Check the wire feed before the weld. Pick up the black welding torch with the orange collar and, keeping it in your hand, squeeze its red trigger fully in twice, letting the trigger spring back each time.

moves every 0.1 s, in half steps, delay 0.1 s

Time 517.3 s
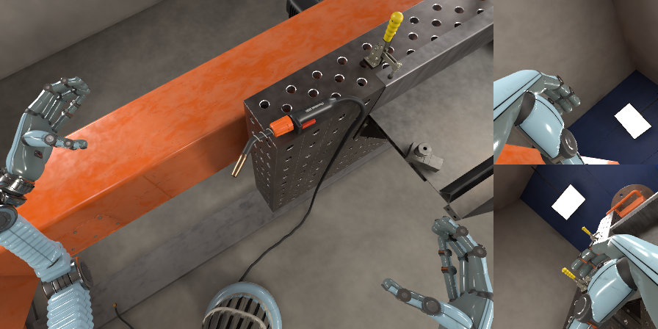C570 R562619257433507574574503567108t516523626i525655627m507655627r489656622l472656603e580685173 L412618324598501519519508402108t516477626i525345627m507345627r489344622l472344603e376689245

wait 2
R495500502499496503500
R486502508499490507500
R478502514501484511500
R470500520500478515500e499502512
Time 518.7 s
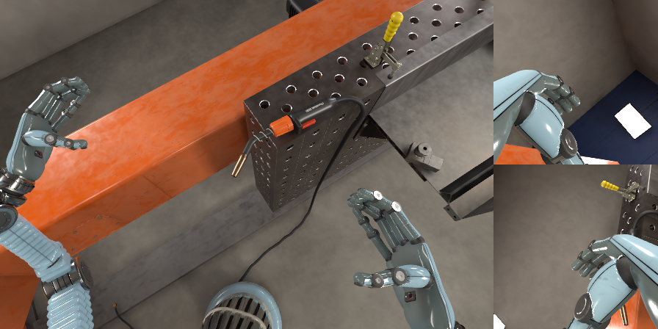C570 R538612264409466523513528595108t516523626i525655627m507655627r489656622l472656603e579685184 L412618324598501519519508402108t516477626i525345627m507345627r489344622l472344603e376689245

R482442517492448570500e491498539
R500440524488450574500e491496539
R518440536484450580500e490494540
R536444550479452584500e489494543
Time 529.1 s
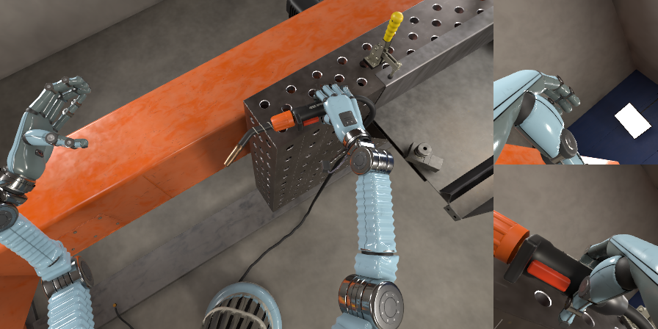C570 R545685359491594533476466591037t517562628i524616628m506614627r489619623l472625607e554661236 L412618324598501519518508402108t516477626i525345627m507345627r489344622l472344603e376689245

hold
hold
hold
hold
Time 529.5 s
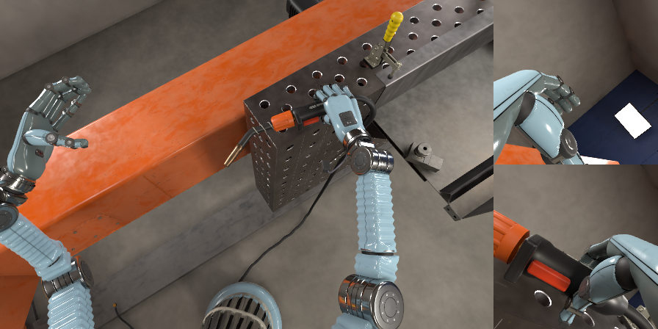C570 R545685359491594533476466591037t517562628i524616628m506614627r489619623l472625607e554661236 L412618324598501519518508402108t516477626i525345627m507345627r489344622l472344603e376689245

hold
hold
hold
hold
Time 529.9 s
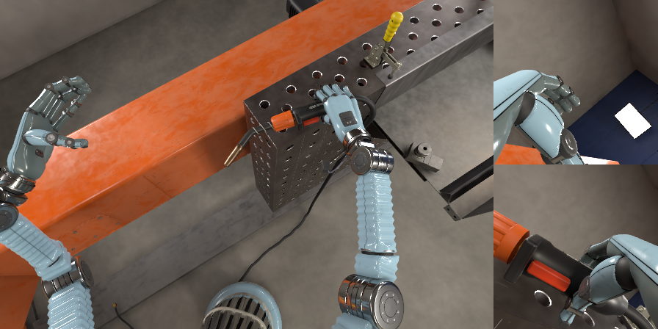C570 R545685359491594533476466591037t517562628i524616628m506614627r489619623l472625607e554661237 L412618324598501519518508402108t516477626i525345627m507345627r489344622l472344603e376689245

hold
hold
hold
hold
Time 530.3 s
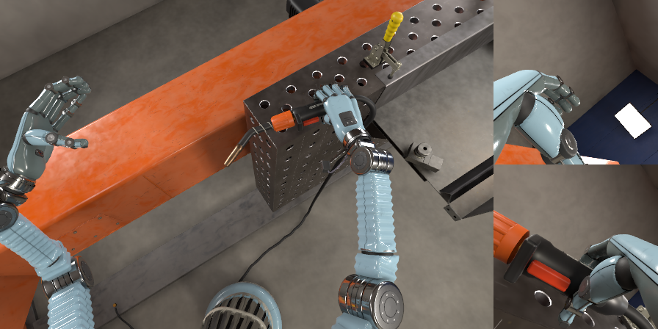C570 R545685359491594533476466591037t517562628i524616628m506614627r489619623l472625607e554661237 L412618324598501519518508402108t516477626i525345627m507345627r489344622l472344603e376689245

hold
hold
hold
hold
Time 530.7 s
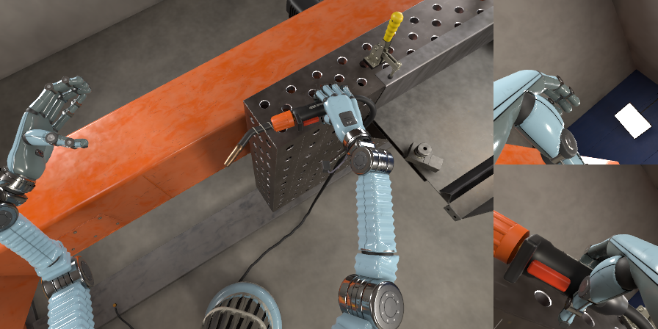C570 R545685359491594533476466591037t517562628i524616628m506614627r489619623l472625607e554661237 L412618324598501519518508402108t516477626i525345627m507345627r489344622l472344603e376689245

hold
hold
R502484490492500502500 L498500496503504497500
R503478483486500504500 L500500496504510494500
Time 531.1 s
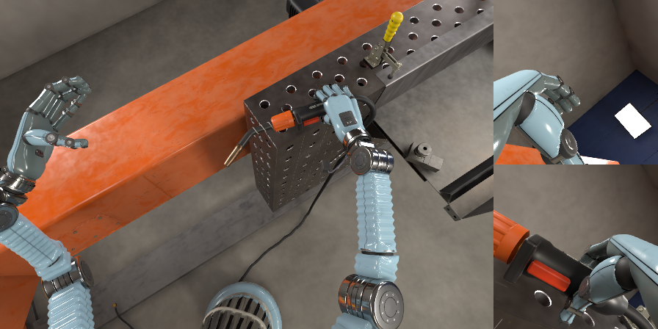C570 R545685359491594532476466591037t517562628i524616628m506614627r489619623l472625607e554661236 L412618324598501518518508402108t516477626i525345627m507345627r489344622l472344603e376689245

R504474476483500506500 L500502496506514493500
R502474471478500506500 L503504492509516491500
R500468462474500505500 L507508490510520489500
R496466453470500507500 L511510491509524487500
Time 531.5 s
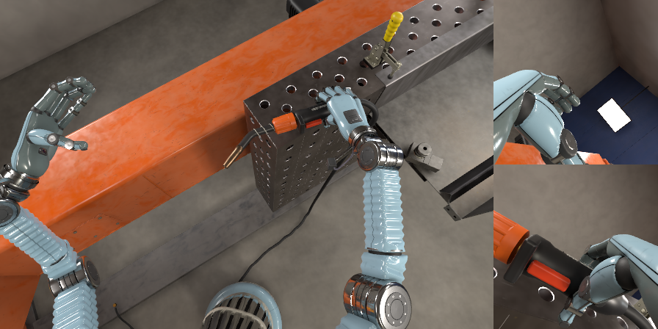C570 R546682354487597519477479595037t517562628i524616628m506614627r489619623l472625607e555657237 L413619324600494507507513401108t516477626i525345627m507345627r489344622l472344603e378692245

R490464441468500508500e523460487 L517512488511526486500
R484464432465500510500e527464483 L520516486513526485500e521512502
R479462426465500510500e523466483 L526518484512526483500e544522504
R473462422465500510500e519462485 L527520481512526483500
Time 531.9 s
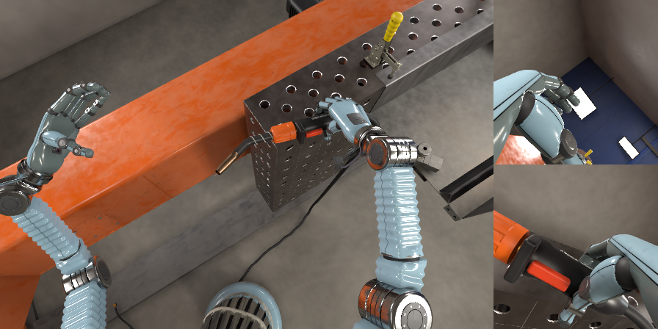C570 R544677341481598496479500598037t517562628i524616628m506614627r489619623l472625607e560650234 L418622321598484486489522403108t516477626i525345627m507345627r489344622l472344603e384696245

R470462419463500510500 L532522479511528486500
R466464416463498510500 L534524478511528486500
R461466415465498510500 L536522477512526483500
R458466414467500509500 L537522474513526485500
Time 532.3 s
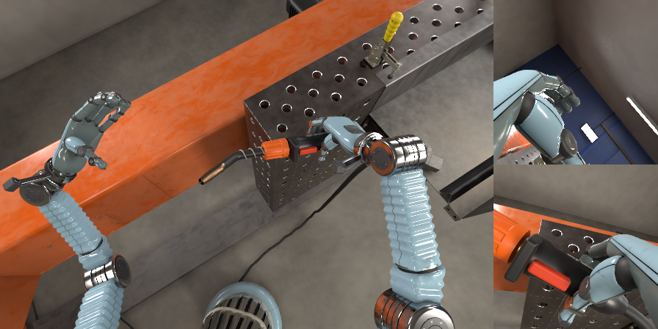C570 R536671322475592471477524594037t517562628i524617628m506614627r489619623l472626607e565644230 L425627316590475464473533409108t516477626i525345627m507345627r489344622l472344603e395701247

R459466415467500509500 L539524474511526486500
R459468415467498509500 L541524475509526487500
R455472415467498509500e507482490 L545524473512526488500
R454474418465500510500t500513498m500496500r500496499l502498500e510486489 L546524470512526488500e525506502
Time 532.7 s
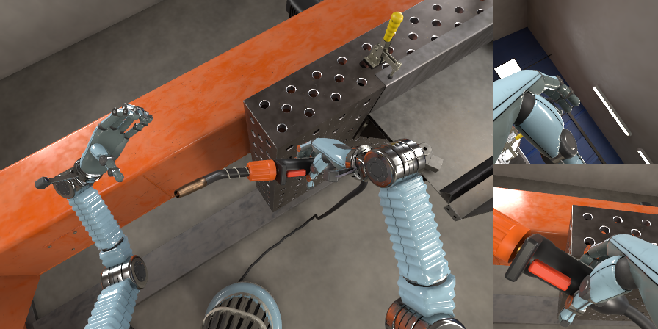C570 R527665303470581450476544586036t516563628i524617627m506614627r489620623l472626607e568641227 L434632311578469445460544419108t516477626i525345627m507345627r489344622l472344603e406704247

R452474419465500510500e506490493 L549526469511526486500e549508497
R450474420465500510500e504494494 L550528466511526486500e553508496
R450476420465498510500e503496497 L556526463511528486500e530508493
R449478422465498510500e502500499 L559524462511528486500e516508493
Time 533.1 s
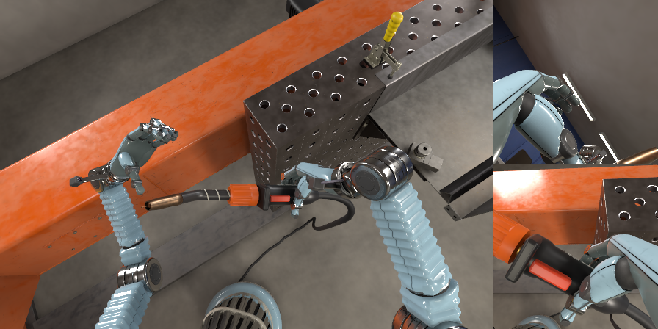C570 R516661284465564432473563573034t516564628i524617627m506613628r489620622l473627606e570639225 L444638303561468428450556433108t516477626i525345627m507345627r489344622l472344603e416706246

R448480429465500510500e499504503 L559524462513526485500e531506495
R448484434465500510500e495504504 L560526459513526485500
R453486440465498510500 L564524457511528486500
R456488447465498510500 L567520454511528486500e543494498
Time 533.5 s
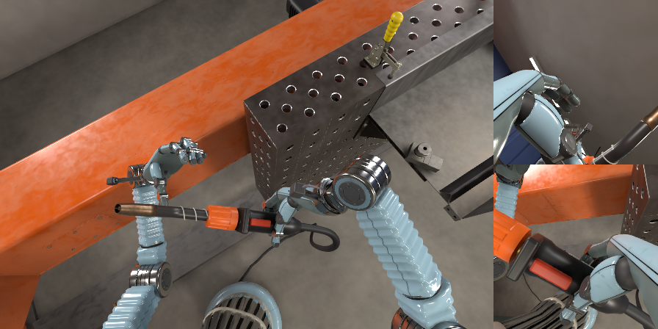C570 R505657268461542418468577555034t516565628i524617627m506613628r489620622l473627606e570639225 L457644294541469414446567450108t516477626i525345627m507345627r489344622l472344603e423707245

R460490457467500511500 L565518455512526488500e532492498
R464494464469500510500 L558518458512524488500e535492499
R469498475473500508500 L550514464510520489500e536492501
R477498484478500506500 L543508469507516492500e525492502
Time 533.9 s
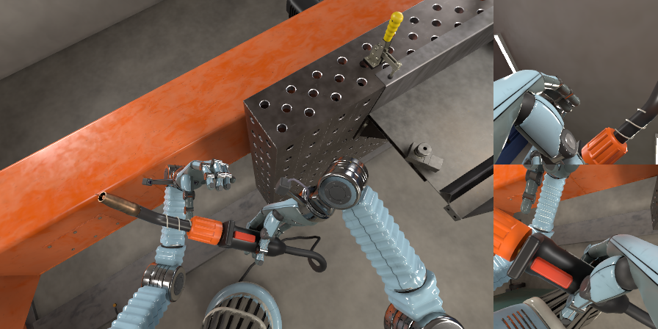C570 R497655259459518410462586534032t516567628i524617627m506613628r489620622l472627606e568642227 L470648285520473406445577467108t516477626i525345627m507345627r489344622l472344603e433706244

R483496492486500504500t501515496i499479497m500490498r500496500 L534506473506512495500e514494502
R489496494493500503500r500497500l501496501 L524504480505508496500e506494504
R493494494t501513496i499480497 L510502489504504498500e502496504
Rm500498500r500497500l501495501
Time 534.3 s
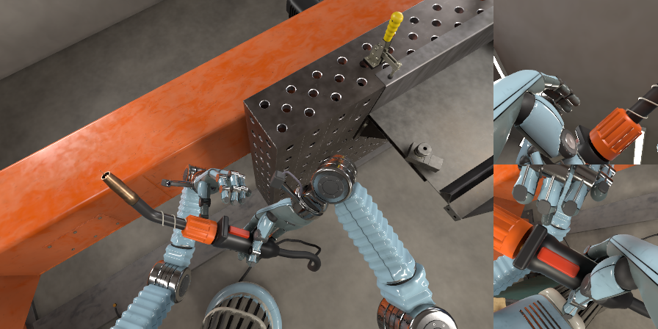C570 R494655258459507409459588525020t516572627i524613626m506605626r489615622l472628606e566644229 L477650280510476403446580475108t516477626i525345627m507345627r489344622l472344603e437705244

hold
R497494499504500498500i499481498r500497500 L498498496500500500500
hold
hold
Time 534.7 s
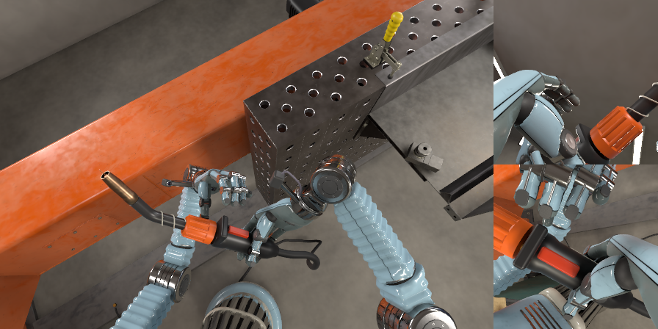C570 R494655258459507409460588525021t516572626i524613627m506605626r489614622l472627606e566644229 L477650280510477403446580475108t516477626i525345627m507345627r489344622l472344603e437705244

hold
hold
hold
hold
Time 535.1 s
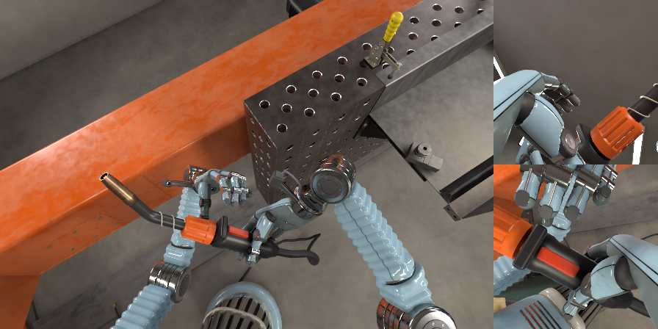C570 R494655258459507409460588525021t516571626i524613627m506605626r489614622l472627606e566644229 L477650280510477403446580475108t516477626i525345627m507345627r489344622l472344603e437705244

hold
hold
hold
hold
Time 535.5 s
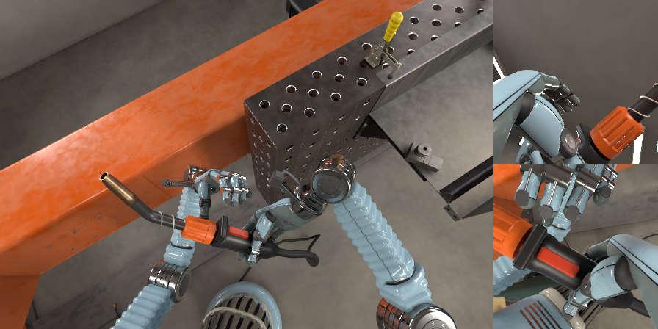C570 R494655258459507409460588525021t516571626i524613627m506605626r489614622l472627606e566644229 L477650280510477403446580475108t516477626i525345627m507345627r489344622l472344603e437705244

hold
hold
hold
hold
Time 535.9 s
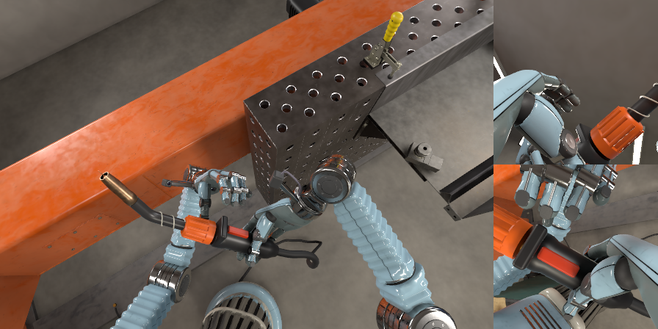C570 R494655258459507409460588525021t516571626i524613627m506605626r489614622l472627606e566644229 L477650280510477403446580475108t516477626i525345627m507345627r489344622l472344603e437705244

hold
hold
hold
hold
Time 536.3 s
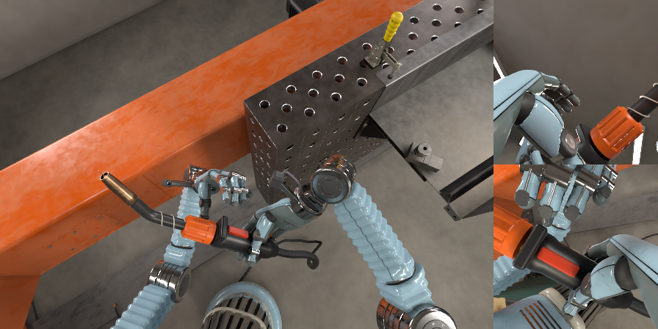C570 R494655258459507409460588525021t516571626i524613627m506605626r489614622l472627606e566644229 L477650280510477403446580475108t516477626i525345627m507345627r489344622l472344603e437705244

hold
hold
Rt502513497i499481497r500497499
hold
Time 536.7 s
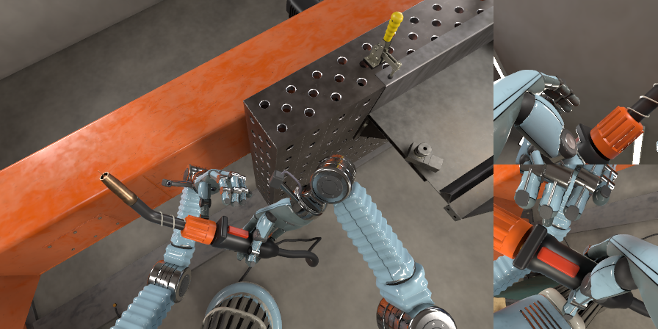C570 R494655258459507409460588525021t516571626i524613627m506605626r489614622l472627606e566644229 L477650280510477403446580475108t516477626i525345627m507345627r489344622l472344603e437705244

hold
hold
hold
hold
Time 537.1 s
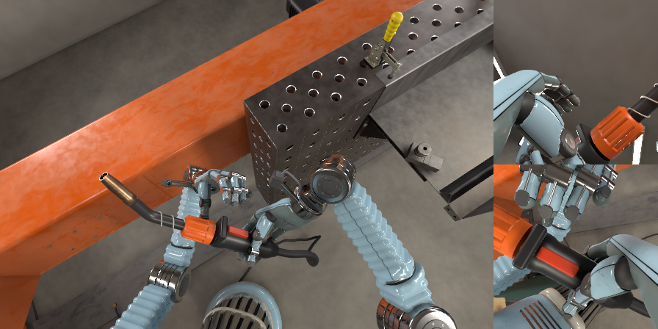C570 R494655258459507409460588525021t516572626i524613627m506605626r489613622l472627606e566644229 L477650280510477403446580475108t516477626i525345627m507345627r489344622l472344603e437705244

hold
hold
hold
hold
L499502483488492503500t500495500i500505500m500505500r500505500l500503502e485534463
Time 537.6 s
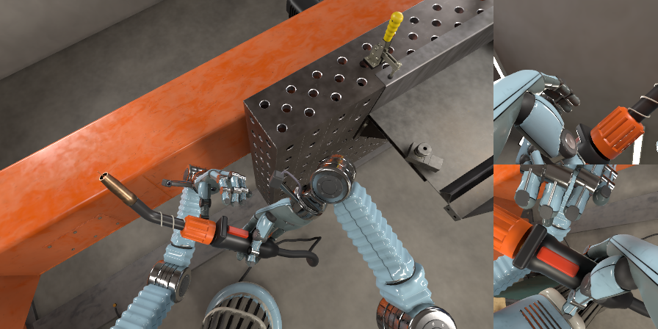C570 R494655258459507409460588525021t516572626i524613627m506605626r489613622l472627606e566644229 L477650280510477403446580475108t516477626i525345627m507345627r489344622l472344603e437705244

L498502466475482507500e470564424
R498494495 L497498451470480507500t500495500i500505500m500505500r500505500l500503502e465568404
L499492445474482505500t500496502i500505500m500505500r500505500l500506501e466556406
L504488452479486503500t500496502i500505500m500505500r500505500l500506501e468540429
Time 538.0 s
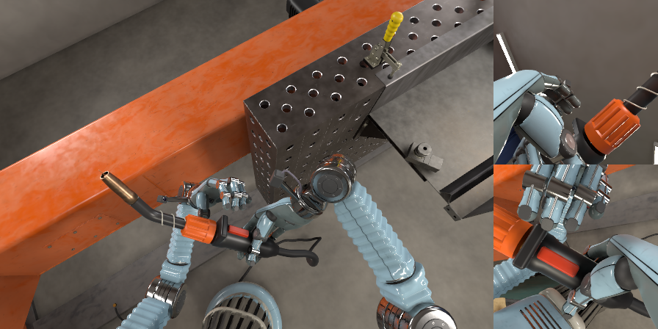C570 R494655258459507409460588525021t516572626i524613627m506605626r489613622l472627606e566644229 L477649275521464409446573458105t516472626i525350627m506350627r489349622l472348605e432715231

L506486464487492501500t500496500i500505500m500505500r500505500l500505500e471524456
L504492480t500494499i500505500m500505500r500505500l500504499e482510480
Li500505500m500505500r500505500l500504499
L498500496500500500500i500505500m500505500r500505500l500504500
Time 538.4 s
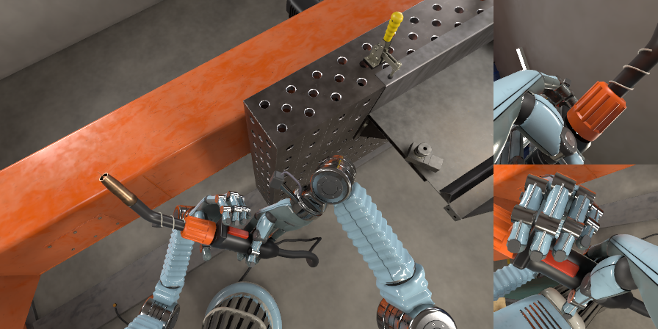C570 R494655258459507409460588525021t516572626i524613627m506605626r489613622l472627606e566644229 L479646267528455415448568448094t516468629i525357627m506357627r489356622l472356607e426721221

Lt500496499i500505500m500505500r500505500l500505500
L498498496i500505500m500505500r500505500l500505500
Lt500495500i500505500m500505500r500505500l500505500
Lt500495500i500505500m500505500r500505500l500505500
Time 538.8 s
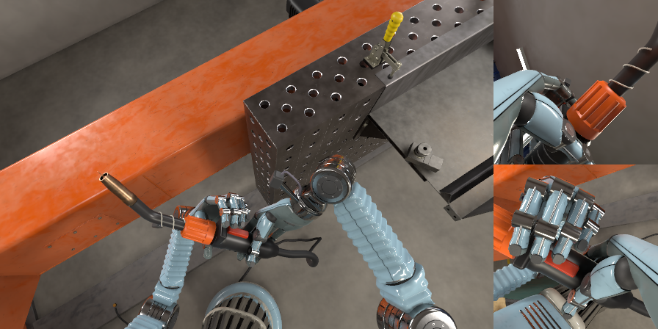C570 R494655258459507409460588525021t516572626i524613627m506605626r489613622l472627606e566644229 L479646267528455415448568447083t516463627i525364627m506363627r489363622l473363606e426721221

Lt500495500i500505500m500505500r500505500l500505500
Lt500495500i500505500m500505500r500505500l500505500
Lt500501500i500505500m500505500r500505500l500505500
Li500501500m500505500r500505500l500505500
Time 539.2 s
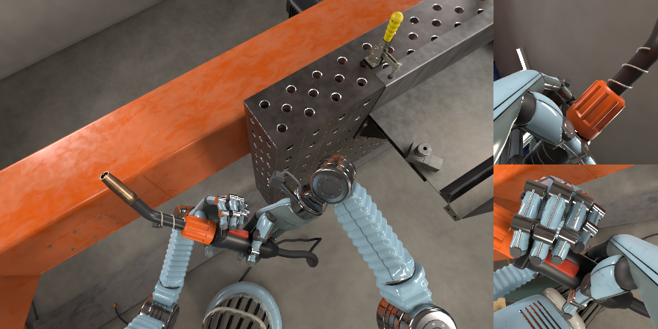C570 R494655258459507409460588525021t516572627i524613627m506605626r489613622l472627606e566644229 L479646267528455415448568447069t517456628i525370627m506370627r489369622l473369606e426721221

Lm500505500r500505500l500505500
Lt500499500m501500500r500500501l500502500
Lt500492501i500505500m500501500r500501500
Lt500485501i500510500m500504500r500502500l500499500
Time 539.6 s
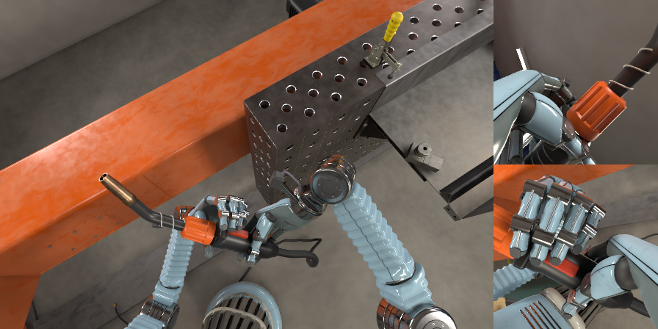C570 R494655258459507409460588525021t517572627i524613627m506605626r489613622l473627606e566644229 L479646267528455415448568447069t516458628i525371627m506374627r489373622l473375606e426721221

Lt500481501i499514500m500507500r500503500
Lr500504500
Lt500483499i499516499m500508499r500504500l500502500
L498498496t500485499i499517499m500508499r500504500
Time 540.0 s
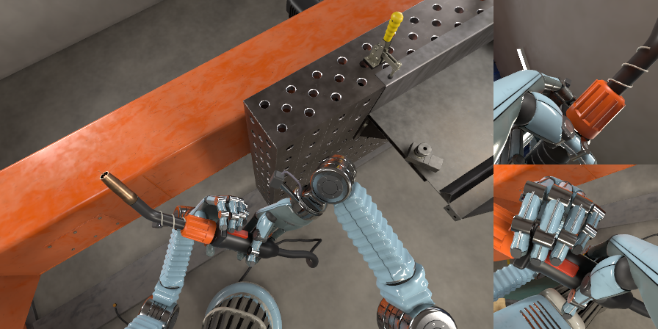C570 R494655258459508409460588526020t517572626i525613627m506605626r489613622l473627606e566644229 L479647267528455415448567447060t516450629i525372627m506375627r489374622l473374606e426721220

Rt502512497i499480497m500498499l501495501 L499498494r500504500
Lr500504500
hold
L498498496
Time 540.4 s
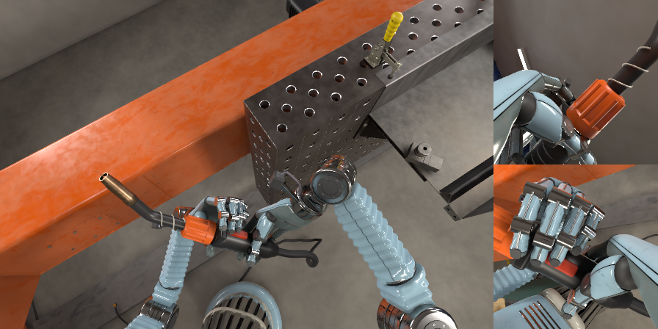C570 R494655258459508409460588526020t517572627i525613627m506604626r489613622l473627606e566644229 L479646267528455415448567447059t516450629i525372627m506377627r489376622l473376606e426721220

hold
hold
hold
hold
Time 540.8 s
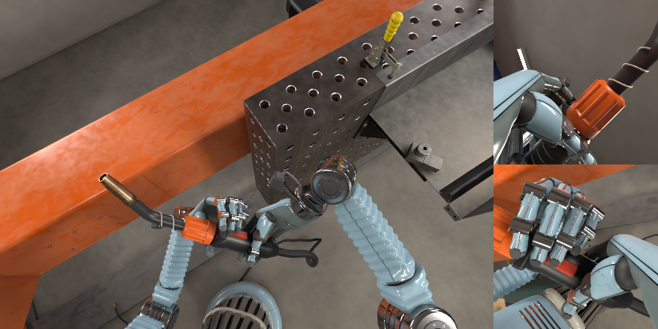C570 R494655258459508409460588526020t517572627i525613627m506604626r489613622l473626606e566644229 L479646267528455415448567447059t516450629i525372627m506377627r489376622l473376606e426721220

hold
hold
hold
hold
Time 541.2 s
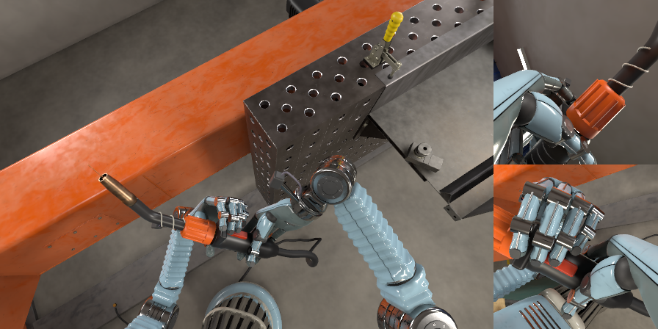C570 R494655258459508409460588526020t517572627i525613627m506604626r489613622l473626606e566644229 L479646267528455415448567447059t516450629i525372627m506377627r489376622l473376606e426721220

hold
hold
hold
hold
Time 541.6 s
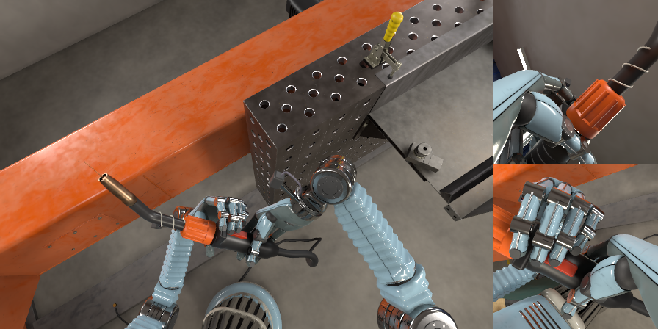C570 R494655258459508409460588526020t517572627i525613627m506604626r489613622l473626606e566644229 L479646267528455415448567447059t516450629i525372627m506377627r489376622l473376606e426721220

hold
hold
hold
hold
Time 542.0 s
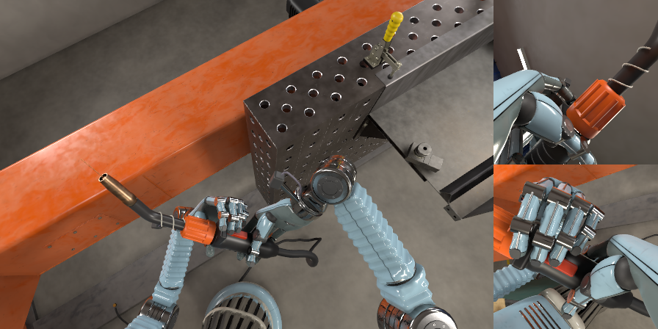C570 R494655258459508409460588526020t517572627i525613627m506604626r489613622l473626606e566644229 L479646267528455415448567447059t516450629i525372627m506377627r489376622l473376606e426721220

hold
hold
hold
hold
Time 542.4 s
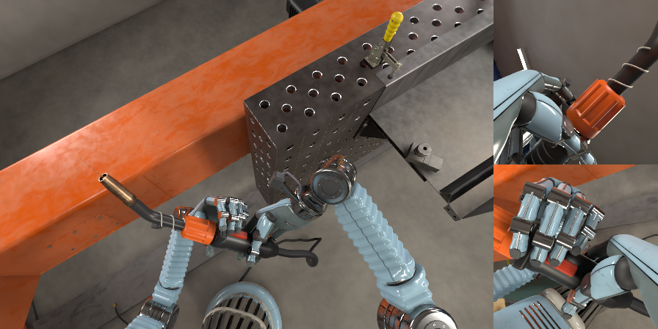C570 R494655258459508409460588526020t517572627i525613627m506604626r489613622l473626606e566644229 L479646267528455415448567447059t516450629i525372627m506377627r489376622l473376606e426721220

hold
hold
hold
hold
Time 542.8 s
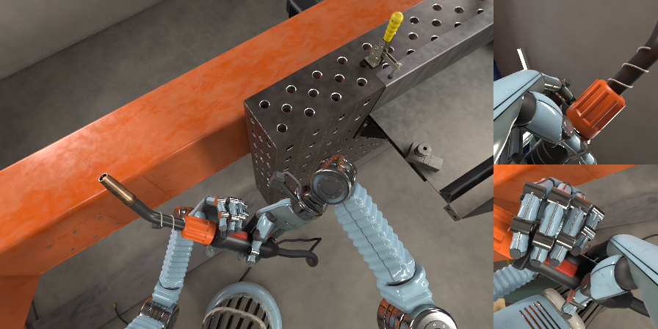C570 R494655258459508409460588526020t517572627i525613627m506604626r489613622l473626606e566644229 L479646267528455415448567447059t516450629i525372627m506377627r489376622l473376606e426721220

Lt501485500m501505500r500510500
Lr499511499
hold
hold
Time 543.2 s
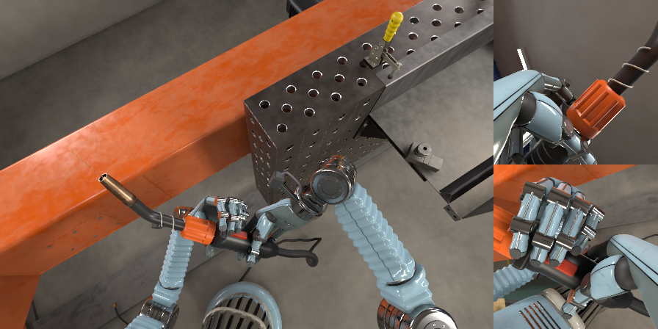C570 R494655258459508409460588526020t517572627i525613627m506604626r489613622l473626606e566644229 L479646267528455415448567447058t517450629i525372627m506378627r489378623l473376606e426721220

Li498517499
Lm500504499
hold
hold
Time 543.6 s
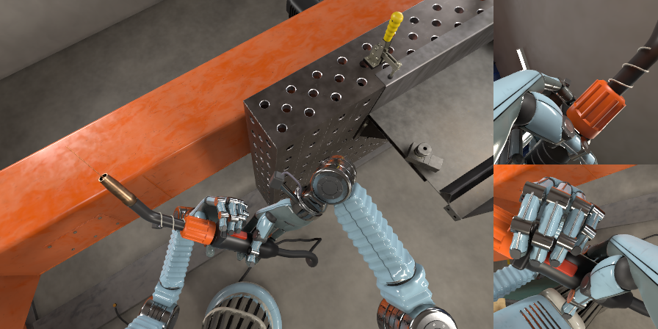C570 R494655258459507409460588526020t517572627i525613627m506604626r489613622l473626606e566644229 L479646267528455415449568447058t517450629i525372627m506378627r488378622l473376606e426721220

hold
hold
Lm500496500r500498500
Lm500488500r500488500
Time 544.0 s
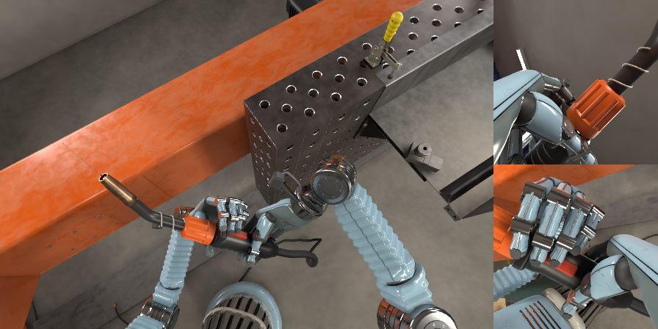C570 R494655258459507409460588526020t517572627i525613627m506604626r489613622l473626606e566644229 L479646267528455415449568447058t517450629i524372627m506378627r488379622l473376606e426721220

Lm499488500
Lm499488500r500488499
Lm500491499r500491499
Li499519499m501497500r500497500
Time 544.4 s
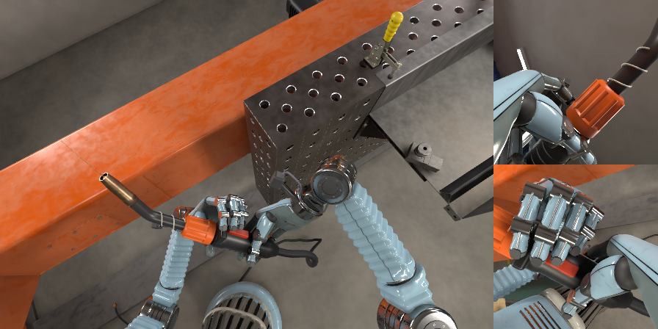C570 R494655258459508409460588526020t517571627i525613627m506604626r489613622l473626606e566644229 L479646267528455415448567447064t516448629i524371627m505365627r488365622l473376606e426721220

Lm501502500r500502501
hold
hold
hold
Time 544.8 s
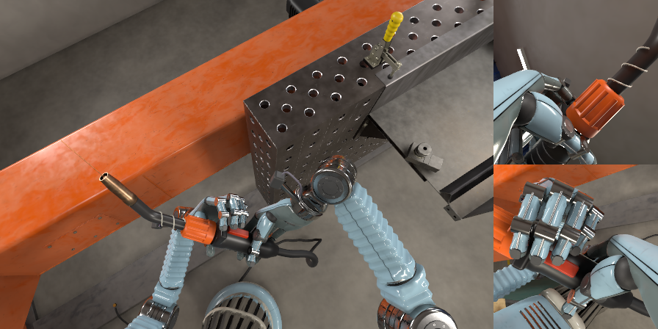C570 R494655258459508409460588526020t517571627i525613627m506604626r489613622l473626606e566644229 L479646267528455415448567447064t517448629i524371627m506363627r488363623l473376606e426721220

Lm501512500r501512501
Lm502512500r500512501
Lm501512499r498512501
Lm500512499r497512500
Lr497512500
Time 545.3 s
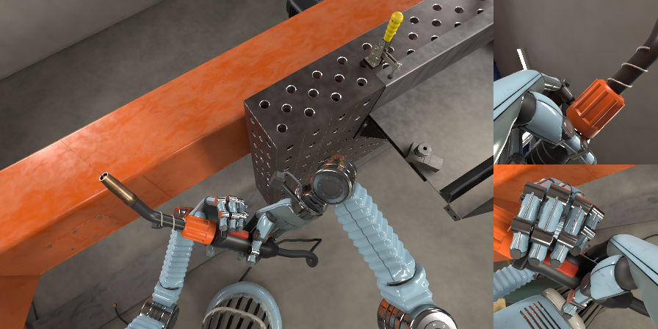C570 R494655258459508409460588526020t517571627i525613627m506604626r489613622l473626606e566644229 L479646267528455415448567447060t517448629i524371627m507372627r488373624l473376606e426721220

Lm501512498r498512499
Lm501512498r499512499
Lm502512498
Rt500512497i498482497r500497499l502495501 Li499517499r500510499
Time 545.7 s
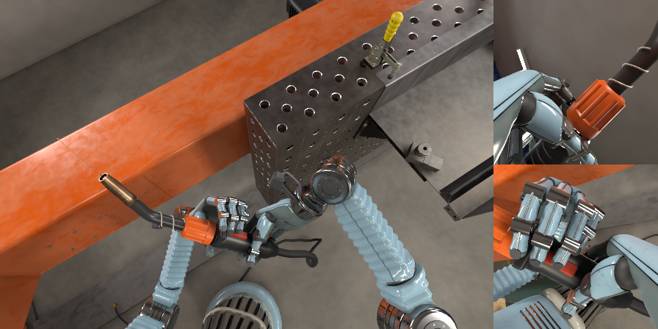C570 R494655258459507409460588526020t517571627i525613627m506604626r489613622l473626606e566644229 L479646267528455415449568447058t517450629i525372627m506378627r485379624l473376606e426721220

hold
hold
Rt501512497i499481496l501496501
Lm501500500r500498500
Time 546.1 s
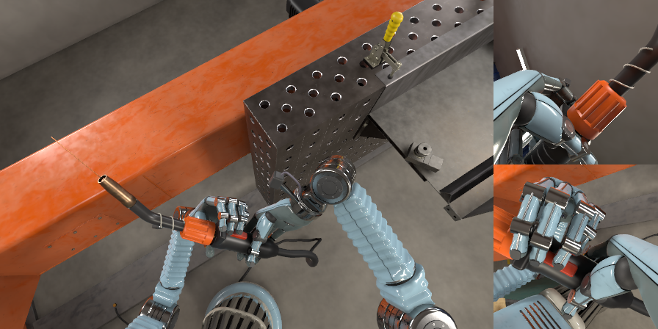C570 R494655258459507409460588525020t516572627i525613627m506604626r489613621l473626606e566644229 L479646267528455415449568447058t517451629i525373627m507379627r484380624l473376606e426721220

Lm500488501r499488500
Lr499488500
Lm500488500r499488499
Li499519499m500488499r499488498
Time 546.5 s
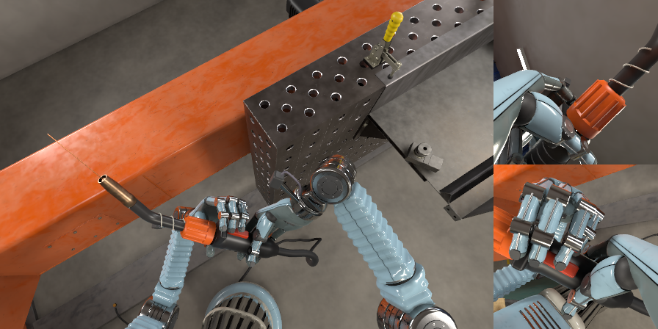C570 R494655258459508409460588526020t516571627i525612626m506604626r489613621l473626606e566644229 L479646267528455415448567447061t517449629i525371627m507370628r484369624l473376606e426721220

Lm500493499r499494500
Lm500498500r500500501
hold
hold
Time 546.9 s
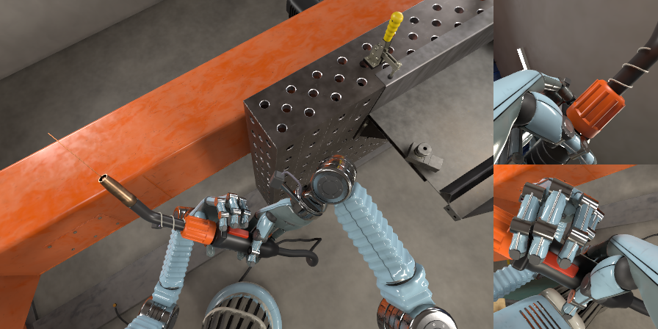C570 R494655258459508409460588526020t516571627i525612626m506604626r489613621l473626606e566644229 L479646267528455415448567447066t517448629i525371627m507360627r483360624l473376606e426721220

hold
hold
hold
hold
